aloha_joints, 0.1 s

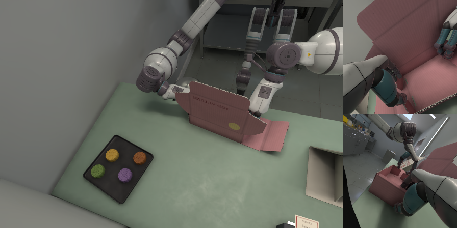R joints 70 36 -15 77 97 -93 -64, 778 -279 919, 3 37 -93, 11 92 37, 27, tips 22 34 154, 30 82 155, 6 81 155. L joints 114 28 -87 101 51 -76 68, 788 -48 962, 1 0 -100, -99 17 -1, 50, tips 21 -22 153, 30 -93 155, 6 -91 153. Torso joints 412. Base. Camera 1261 -119 1654, -49 -29 -82, -32 94 -14
[1.991, 0.486, -1.524, 1.767, 0.895, -1.318, 1.181, 0.42, 0.021, -0.022, 0.153, 0.030, -0.093, 0.155, 0.006, -0.091, 0.153, 1.229, 0.625, -0.265, 1.353, 1.700, -1.618, -1.125, 0.23, 0.022, 0.034, 0.154, 0.030, 0.082, 0.155, 0.006, 0.081, 0.155, 0.412, 0.000, 0.000, 0.000]

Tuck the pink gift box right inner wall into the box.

[1.989, 0.486, -1.522, 1.765, 0.896, -1.317, 1.178, 0.47, 0.021, -0.022, 0.153, 0.030, -0.094, 0.155, 0.005, -0.102, 0.157, 1.230, 0.624, -0.266, 1.351, 1.700, -1.619, -1.126, 0.20, 0.022, 0.037, 0.153, 0.030, 0.082, 0.155, 0.006, 0.080, 0.154, 0.412, 0.000, 0.000, 0.000]
